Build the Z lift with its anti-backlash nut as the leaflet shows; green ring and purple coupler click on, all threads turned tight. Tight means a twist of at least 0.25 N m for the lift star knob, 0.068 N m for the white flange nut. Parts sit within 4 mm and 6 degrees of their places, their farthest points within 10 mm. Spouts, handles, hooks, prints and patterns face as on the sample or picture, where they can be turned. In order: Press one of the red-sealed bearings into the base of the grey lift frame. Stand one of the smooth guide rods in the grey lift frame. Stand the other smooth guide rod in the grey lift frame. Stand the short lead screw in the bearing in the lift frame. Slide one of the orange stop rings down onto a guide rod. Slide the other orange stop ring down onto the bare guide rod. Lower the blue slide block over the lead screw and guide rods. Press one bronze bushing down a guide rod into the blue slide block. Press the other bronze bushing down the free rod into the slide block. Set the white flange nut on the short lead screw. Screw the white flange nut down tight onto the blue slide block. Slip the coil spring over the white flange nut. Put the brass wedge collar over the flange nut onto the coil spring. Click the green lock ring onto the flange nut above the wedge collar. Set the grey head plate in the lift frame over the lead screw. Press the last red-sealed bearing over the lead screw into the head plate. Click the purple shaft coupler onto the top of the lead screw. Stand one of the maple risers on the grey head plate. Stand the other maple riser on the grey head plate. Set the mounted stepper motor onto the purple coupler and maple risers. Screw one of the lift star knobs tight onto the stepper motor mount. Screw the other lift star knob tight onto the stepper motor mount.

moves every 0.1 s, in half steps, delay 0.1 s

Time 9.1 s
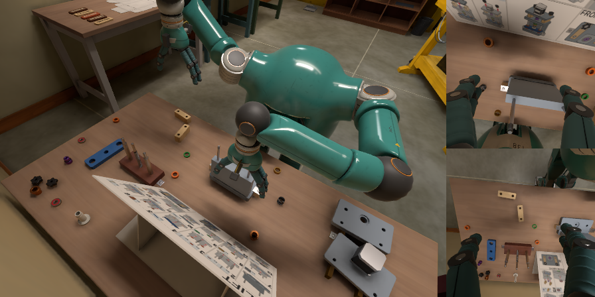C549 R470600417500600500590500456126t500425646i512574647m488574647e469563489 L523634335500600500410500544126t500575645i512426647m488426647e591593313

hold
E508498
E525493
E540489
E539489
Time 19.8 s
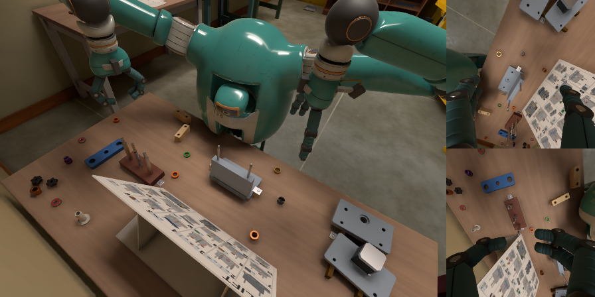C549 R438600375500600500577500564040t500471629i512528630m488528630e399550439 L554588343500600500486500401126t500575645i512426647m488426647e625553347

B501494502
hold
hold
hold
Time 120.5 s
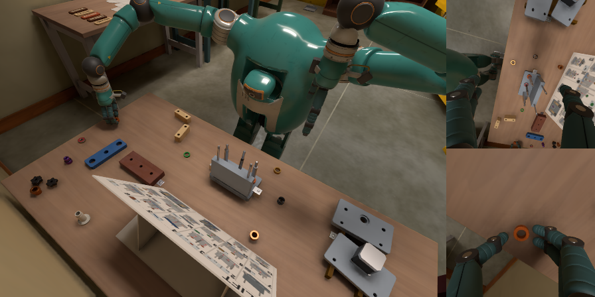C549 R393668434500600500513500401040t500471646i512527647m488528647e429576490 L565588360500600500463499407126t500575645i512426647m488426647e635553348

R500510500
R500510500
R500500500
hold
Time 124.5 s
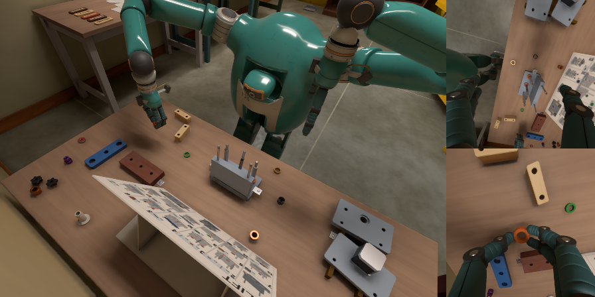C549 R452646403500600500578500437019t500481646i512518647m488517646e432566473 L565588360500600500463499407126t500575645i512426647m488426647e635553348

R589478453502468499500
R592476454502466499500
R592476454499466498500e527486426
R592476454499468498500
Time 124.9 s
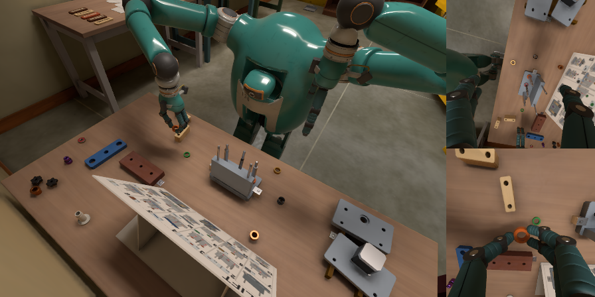C549 R472641393500600500591500458019t500481646i512518647m488517646e436564457 L565588360500600500463500407126t500575645i512426647m488426647e635553348

R591476452500468500500
R591476452500468500500
R591476452499466498500
R589476453499468498500
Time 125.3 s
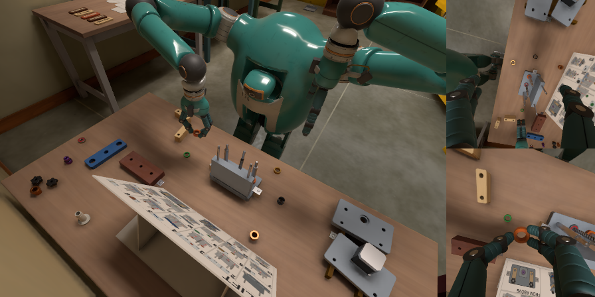C549 R492635382501600500598499482019t500481646i512518647m488517646e445562440 L565588360500600500463500407126t500575645i512426647m488426647e635553348

R590476455500468500500
R586478455500470500500
R572482463499474498500
R551488475500482500500
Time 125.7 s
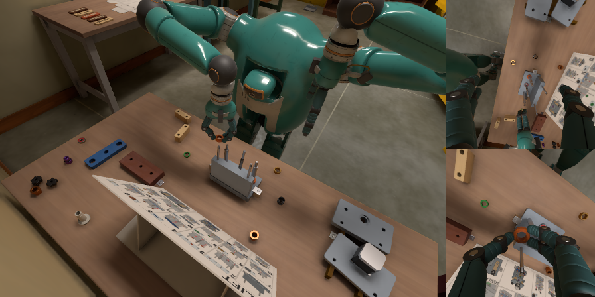C549 R511631373501600500600499505019t500481646i512518647m488517646e458562426 L566588360500600500463500407126t500575645i512426647m488426647e635553348

R527494486498490501500
hold
R500500500499500498500
R498500501
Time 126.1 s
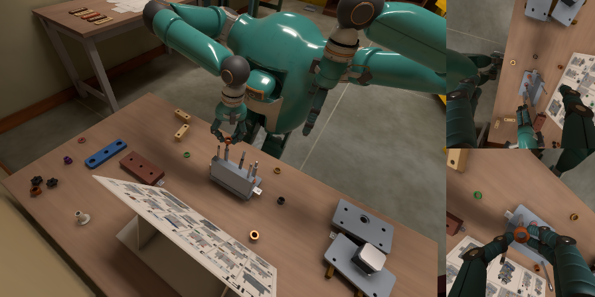C549 R514630371501600500600499510019t500481646i512518647m488517646e461561423 L565588360500600500463500407126t500575645i512426647m488426647e635553348

hold
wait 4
R498500501
hold
hold
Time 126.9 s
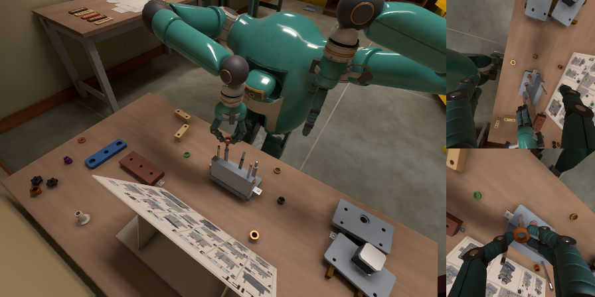C549 R514630371501600500600499509019t500481646i512518647m488517646e460561424 L565588360500600500463500407126t500575645i512426647m488426647e635553348

hold
R498520501
R498542501
R498548501
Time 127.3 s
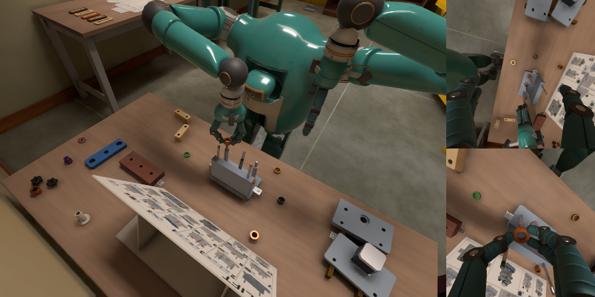C549 R514634372501600500600499509019t500481646i512518647m488517646e460564423 L565588360500600500463500407126t500575645i512426647m488426647e635553348

R500540500
R501524502
R501508502
hold
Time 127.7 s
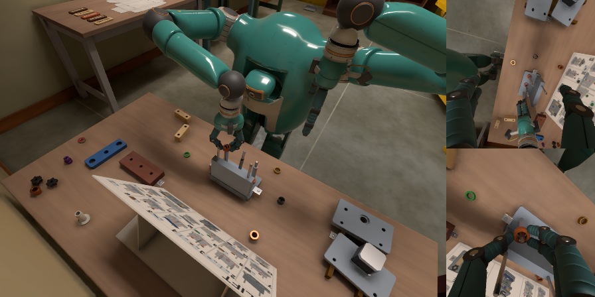C549 R514640372501600500600499509019t500481646i512518647m488517646e459567423 L565588360500600500463499407126t500575645i512426647m488426647e635553348

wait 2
R499502498
R499506498
R502508499e505496497
R502508499501500502500
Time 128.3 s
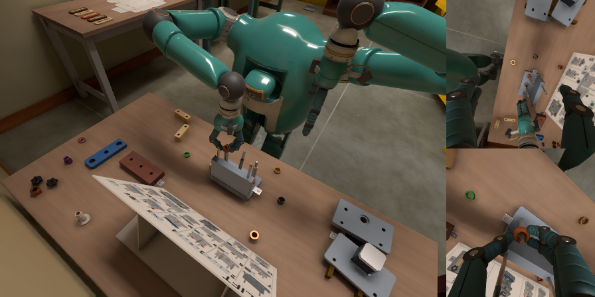C549 R514641372501600500600499509019t500481646i512518647m488517646e460567422 L565588360500600500463500407126t500575645i512426647m488426647e635553348

R500508500
R498508501
hold
hold
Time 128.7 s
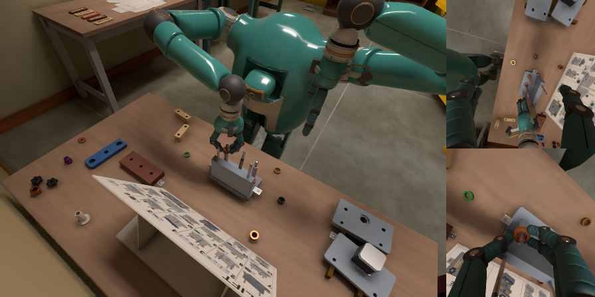C549 R514643372500600500600500509019t500481646i512518647m488517646e460567422 L565588360500600500463500407126t500575645i512426647m488426647e635553348

hold
R502516499
R502532496
R501542497
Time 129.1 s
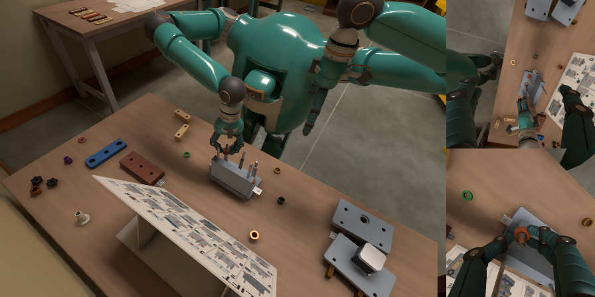C549 R514645372500600500600500509019t500481646i512518647m488517646e460568422 L565588360500600500463499407126t500575645i512426647m488426647e635553348

R500544500
R500544500
R500544500
R500540500
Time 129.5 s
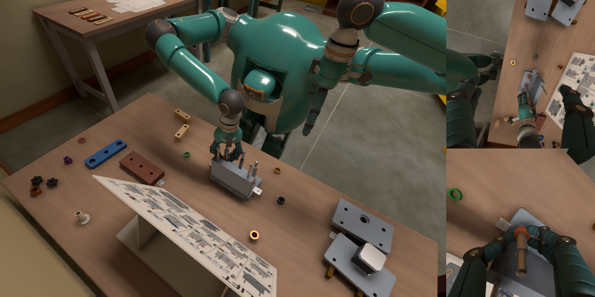C549 R514656372500600500600500510019t500481646i512518647m488517646e461575420 L565588360500600500463500407126t500575645i512426647m488426647e635553348

R500532500
R499518498
R499506498
hold
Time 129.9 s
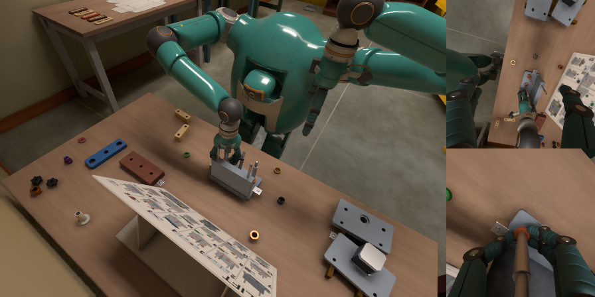C549 R514660372500600500600500510019t500481646i512518647m488517646e461577419 L565588360500600500463499407126t500575645i512426647m488426647e635553348

hold
Rt500505499i500495498
Rt500502500i500498500m500499500
Rt500499500i500501500m500501500
Rt500498500i500502500m500502500
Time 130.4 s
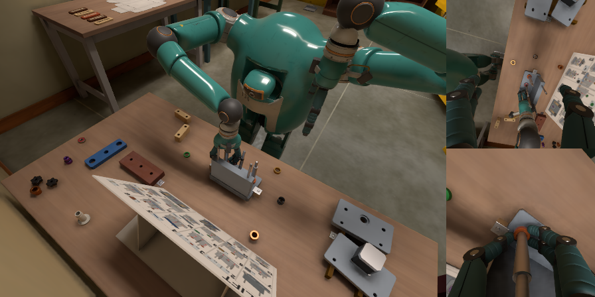C549 R514660372500600500600500510021t500481646i512519647m488518646e461577419 L565588360500600500463500407126t500575645i512426647m488426647e635553348

R500500500t500497500i500503500m500503500
Rt500497500m500503500
Ri500502500m500502500
Rt500499499
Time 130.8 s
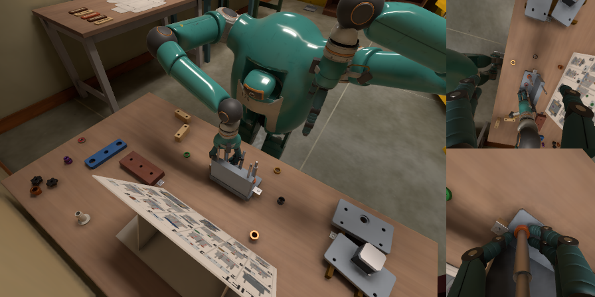C549 R514660371500600500600500509027t500478646i512522647m488521647e461577419 L565588360500600500463500407126t500575645i512426647m488426647e635553348

Ri500500499
hold
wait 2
R500478500
R500454500
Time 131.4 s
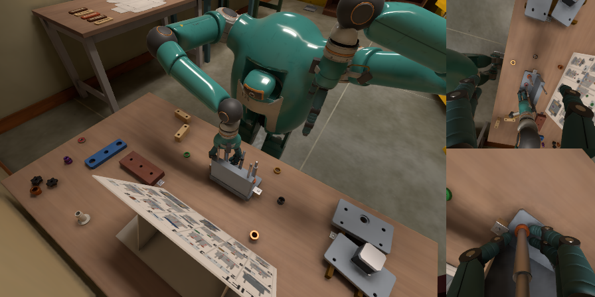C549 R514658372500600500600500510028t500477645i512522647m488521646e461576419 L565588360500600500463500407126t500575645i512426647m488426647e635553348

R500430500
R503416501
R501412502
R498418501500496500500
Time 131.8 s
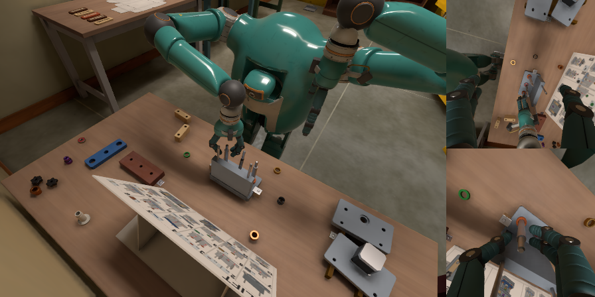C549 R514641372500600500600500509028t500477645i512522647m488521646e460567422 L565588360500600500463500407126t500575645i512426647m488426647e635553348

R487432502501476502500
R473454504504456502500
R456480503505446504500
R445502504505444504500
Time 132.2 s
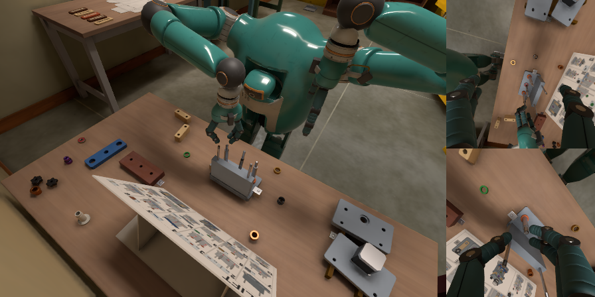C549 R510631372499600501595501532028t500477645i512522647m488521646e459562424 L565588360500600500463500407126t500575645i512426647m488426647e635553348

R447512505505448504500
R457512505505456504500
R475508503504474502500
hold
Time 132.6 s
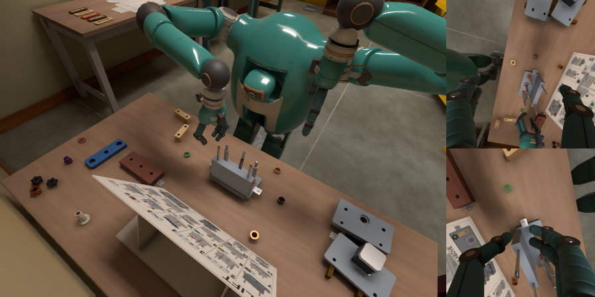C549 R499633373495600504577501564028t500477645i512522647m488521646e454565428 L565588360500600500463500407126t500575645i512426647m488426647e635553348

R500500500500500500500
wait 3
Rt500496501i500504501m500505501
Rt500475503i500524503m500525503
Rt500448498i500550499m500550499
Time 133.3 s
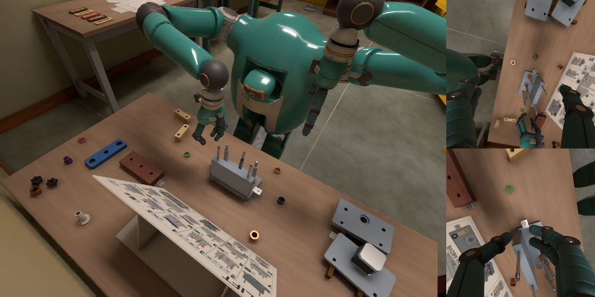C549 R499633373495600504577501564029t500476645i512523647m488522647e454565428 L565588360500600500463500407126t500575645i512426647m488426647e635553348

Rt500434485i500562489m500562489
Rt500445477i500552482m500553482
Ri500536481m500536481
hold
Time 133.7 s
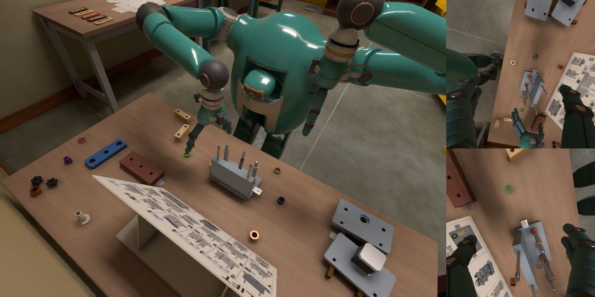C549 R499633373495600504577501564126t500411636i512583641m488584641e454565428 L565588360500600500463500407126t500575645i512426647m488426647e635553348

hold
hold
hold
R477506501503478501500t500504504i500495503m500495503
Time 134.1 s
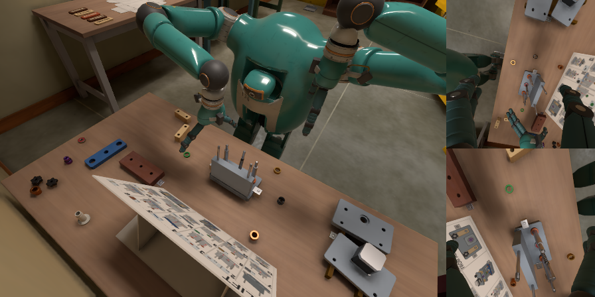C549 R499633373495600504577501564126t500398626i512602629m488602629e454565428 L565588360500600500463500407126t500575645i512426647m488426647e635553348

R455514505506454501500t500505504
R441518506508442502500t500505504m500494503
R436518505508438502500t500506505i500495502m500494503e480508521
R434518507508436502500i500495502m500495503
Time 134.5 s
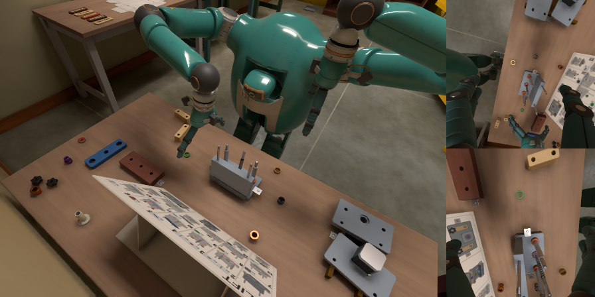C549 R489636374493599507551498586126t500403630i512597632m488595633e450568432 L565588360500600500463500407126t500575645i512426647m488426647e635553348

R436516505510436500500t500504504i500495503
R437520507512436499500t500503502m500496503
R436520505512436499500t500501501m500499501
R436518505512436499500
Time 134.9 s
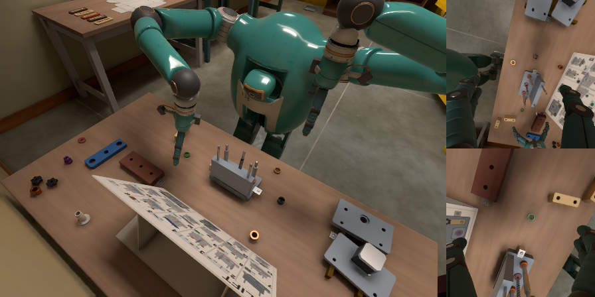C549 R474640376489599510504490599126t500408634i512591635m488590636e446571436 L565588360500600500463500407126t500575645i512426647m488426647e635553348

R436518505512436499500m500501499
R437518507513436498500
R434520507513436498500
R436518505513436498500
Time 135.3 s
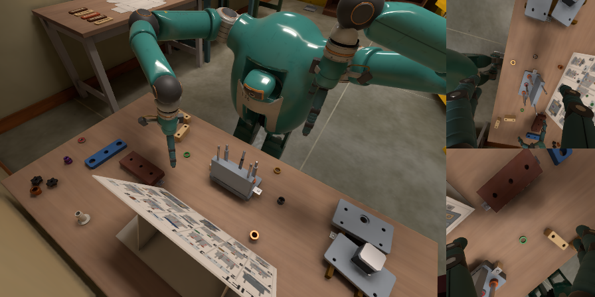C549 R460644377484598513457481589126t500408634i512591636m488591636e443574439 L565588360500600500463500407126t500575645i512426647m488426647e635553348

R436518505515438497500
R436518505517438496500
R436518505517436496500e494504509
R437518507515436494500e495504506
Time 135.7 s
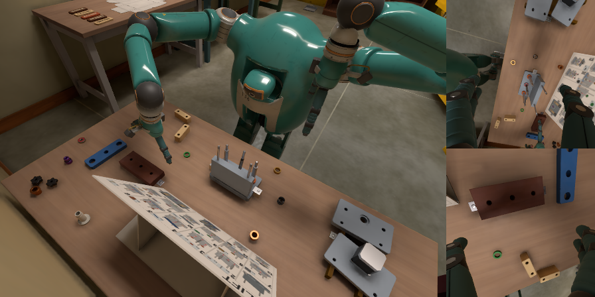C549 R445648379480597516421474556126t500408634i512591636m488591635e441576441 L565588360500600500463500407126t500575645i512426647m488426647e635553348

R436518505517438493500
R436520505518438495500
R437520507518438495500
R436518505520438494500
